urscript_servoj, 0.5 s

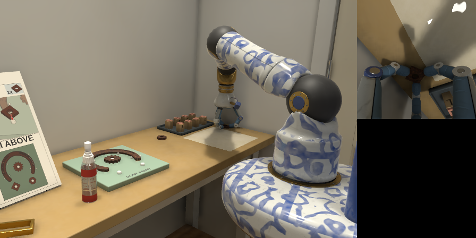R joints 25 68 -54 67 52 67 -97, 428 -471 -2, -1 -5 -100, 94 34 -3, 32, tips 0 -24 132, 22 12 130, -20 11 132. Torso joints 480. Base. Camera -24 780 383, 45 -85 -26, -88 -48 3
servoj([0.4377, 1.1924, -0.9439, 1.1664, 0.9118, 1.1640, -1.6986])
rq_move(198)
set_thumb([0.000, -0.024, 0.132])
set_index([0.022, 0.012, 0.130])
set_middle([-0.020, 0.011, 0.132])
set_torso([0.480])
set_base([0.000, 0.000, 0.0000])

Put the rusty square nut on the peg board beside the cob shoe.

servoj([0.2755, 1.0681, -0.9835, 1.4367, 0.9654, 1.0298, -1.7839])
rq_move(225)
set_thumb([0.000, -0.020, 0.130])
set_index([0.016, 0.009, 0.129])
set_middle([-0.013, 0.008, 0.129])
set_base([0.000, 0.000, 0.0001])
